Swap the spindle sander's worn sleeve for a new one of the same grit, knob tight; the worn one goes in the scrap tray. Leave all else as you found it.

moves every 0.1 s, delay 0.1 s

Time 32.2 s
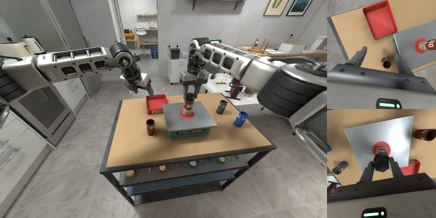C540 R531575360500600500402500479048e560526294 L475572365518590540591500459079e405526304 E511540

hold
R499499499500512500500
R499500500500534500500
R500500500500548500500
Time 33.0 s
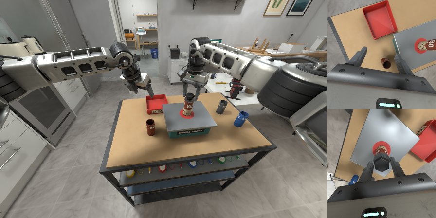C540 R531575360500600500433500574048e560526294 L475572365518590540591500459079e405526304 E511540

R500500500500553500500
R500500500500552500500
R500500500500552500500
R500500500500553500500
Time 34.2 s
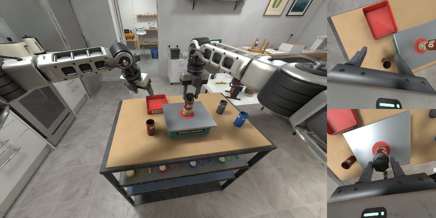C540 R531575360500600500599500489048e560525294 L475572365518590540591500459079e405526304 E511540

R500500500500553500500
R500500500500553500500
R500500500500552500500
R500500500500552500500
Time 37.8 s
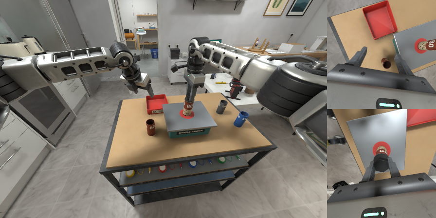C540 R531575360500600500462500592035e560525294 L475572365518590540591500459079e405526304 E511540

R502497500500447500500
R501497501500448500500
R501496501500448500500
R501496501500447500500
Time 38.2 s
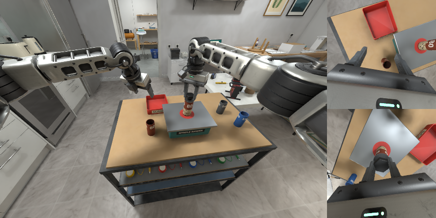C540 R531574360500600500407500537035e560525294 L475572364518590540591500459079e405526304 E511540

R501496501500447500500
R501496501500459500500
R501496501500481500500
R501496501500495500500
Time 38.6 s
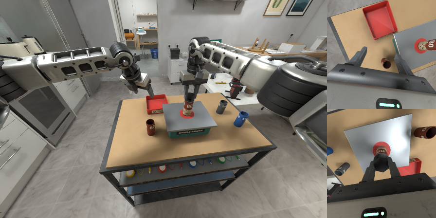C540 R531574360500600500402500480035e560525294 L475572365518590540591500459079e405526304 E511540

hold
hold
R501496501501501500513
hold
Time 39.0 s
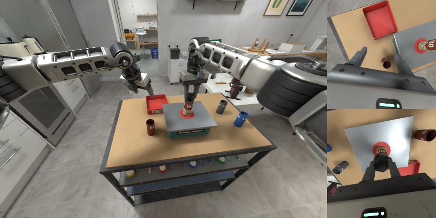C540 R531574360500600500402500479048e560525294 L475572365518590540591500459079e405526304 E511540

hold
hold
R499501500499512500500
R499501500499533500500
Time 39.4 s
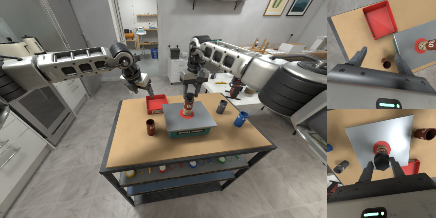C540 R531573360500600500401500487048e559525294 L475572365518590540591500459079e405526304 E511540

R500501499500548500500
R501500500500553500500
R501500500500553500500
R499500500500552500500
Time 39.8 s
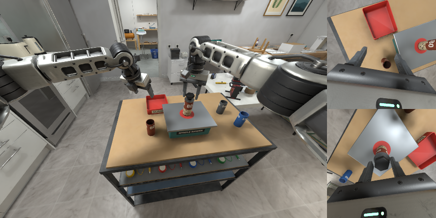C540 R531574360500600500419500559048e559525294 L475572365518590540591500459079e405526304 E511540

R500500500500553500500
R500500500500553500500
R500500500500553500500
R500501500500553500500
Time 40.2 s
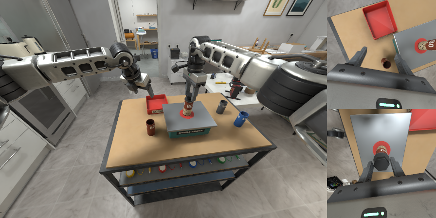C540 R531574360500600500487500599048e559525294 L475572365518590540591500459079e405526304 E511540

R500501500500552500500
R500500500500552500500
R500500500500553500500
R500500500500553500500
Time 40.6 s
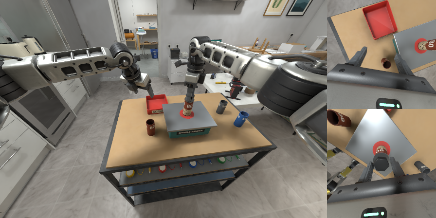C540 R531574360500600500562500578048e560525294 L475572365518590540591500459079e405526304 E511540

R500500500500553500500
R500500500500553499500
R500500500500552499500
R500501500500552500500
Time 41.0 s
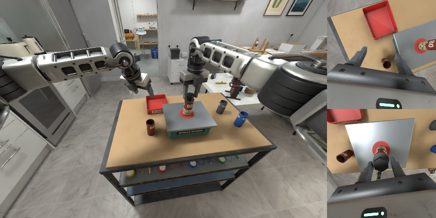C540 R531574360500600500600500509048e559525294 L475572365518590540591500459079e405526304 E511540

R500501500500553500500
R500500500500553500500
R499500500500553500500
R500500500500553500500
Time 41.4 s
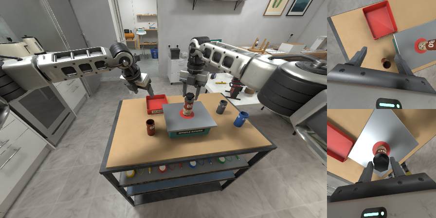C540 R531574360500600500576500434048e559525294 L475572365518590540591500459079e405526304 E511540

R500501500500552500500
R500500500500552500500
R500500500500553500500
R500500500500553500500
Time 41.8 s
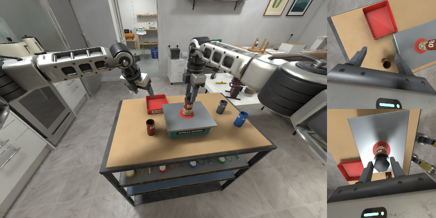C540 R531574360500600500505500400048e560525294 L475572365518590540591500459079e405526304 E511540

R500501500500541500500
R500500500500519500500
hold
hold
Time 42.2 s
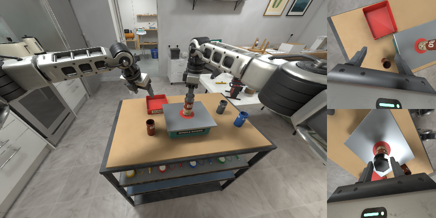C540 R531574360500600500469500405048e560525294 L475572365518590540591500459079e405526304 E511540

R500500500500500500460
R500500500500500500460
R500500500500500500465
hold
R500500500500488500500
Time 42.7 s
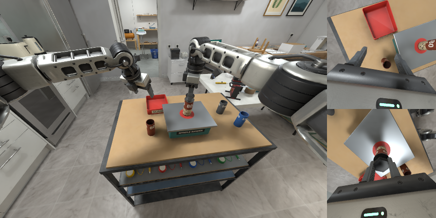C540 R531574360500600500469500405035e560525294 L475572365518590540591500459079e405526304 E511540

R500500500500467500500
R500500500500452500500
R500500500500448500500
R500500500500447500500
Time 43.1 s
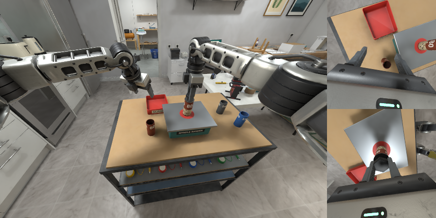C540 R531574360500600500521500402035e560525294 L475572365518590540591500459079e405526304 E511540

R500499500500447500500
R500499500500447500500
R500499500500447500500
R501499500500447500500
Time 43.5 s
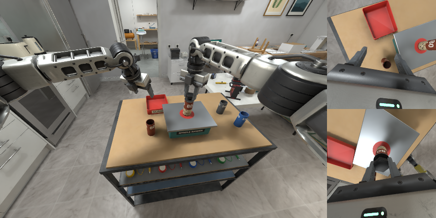C540 R531574360500600500585500448035e559525294 L475572365518590540591500459079e405526304 E511540

R501499500500447500500
R501499500500447500500
R501498500500448500500
R501498500500448500500
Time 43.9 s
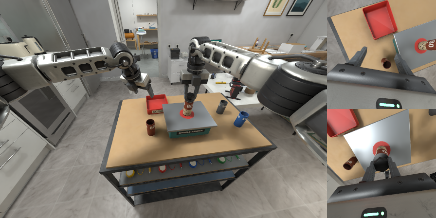C540 R531574360500600500597500525035e559525294 L475572365518590540591500459079e405526304 E511540

R501498500500447500500
R501498500500447500500
R501498500500447500500
R501498500500447500500
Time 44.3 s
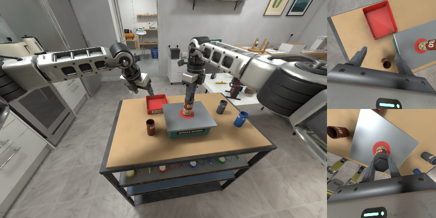C540 R531574360500600500549500587035e559525294 L475572365518590540591500459079e405526304 E511540

R501498500500447500500
R501497500500447500500
R501497500500448500500
R501497500500448500500
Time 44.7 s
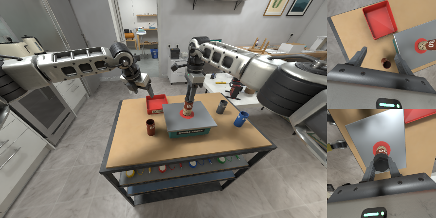C540 R531574360500600500471500596035e560525294 L475572365518590540591500459079e405526304 E511540

R501497500500447500500
R501497500500447500500
R501497500500447500500
R501496500500447500500
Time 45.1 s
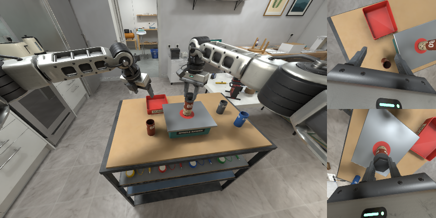C540 R531574360500600500411500545035e560525294 L475572365518590540591500459079e405526304 E511540

R501496501500447500500
R501496501500459500500
R501496501500481500500
hold
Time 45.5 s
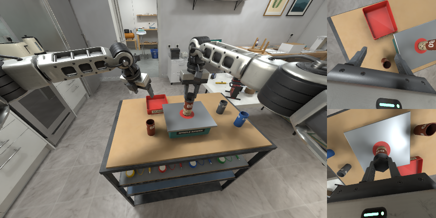C540 R531574360500600500402500481035e560525294 L475572365518590540591500459079e405526304 E511540

hold
R501496500500500500513
hold
R500497500
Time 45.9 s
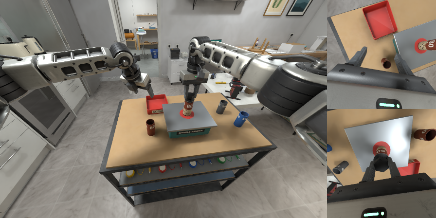C540 R531573360500600500402500479048e560525294 L475572365518590540591500459079e405526304 E511540

hold
R499501500500504500500
R500501500500523500500
R501501500500543500500
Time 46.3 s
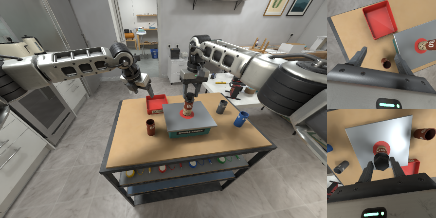C540 R531573360500600500401500486048e559525294 L475572365518590540591500459079e405526304 E511540

R500501500500551500500
R500500500500552500500
R500500500500553500500
R500500500500553500500
